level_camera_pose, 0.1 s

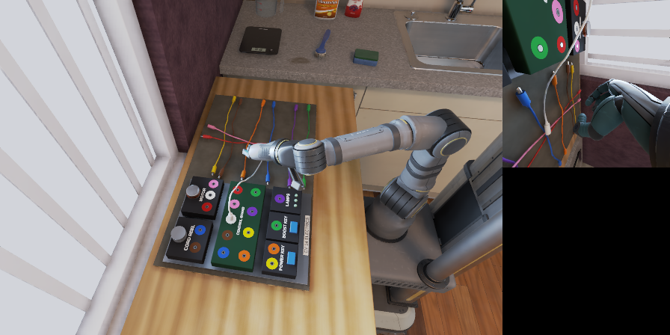R 21 620 536, 4 70 72, -100 -4 9, 11, tips 14 23 90, 15 56 92, 5 37 62. Base. Camera 1623, 0 79 61, 100 1 0
R505655384504570572400496509011t500500500i500500500m500500500 B500500500

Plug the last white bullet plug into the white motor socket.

R509661397517574565403499526010i500501500m500500499
